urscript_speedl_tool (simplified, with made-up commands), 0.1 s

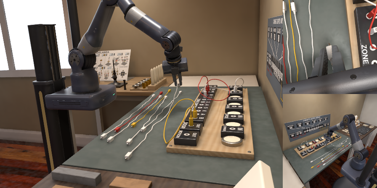R 157 245 1243, 16 90 40, 98 -9 -19, 12. Base. Camera 1187, -2 22 97, 100 7 0

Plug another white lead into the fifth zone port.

speedl(in_tool([-0.111, 0.075, -0.136, 0.09, -0.99, -0.35]), a=5)
rq_move(255)
set_base([0.000, 0.000, 0.00])
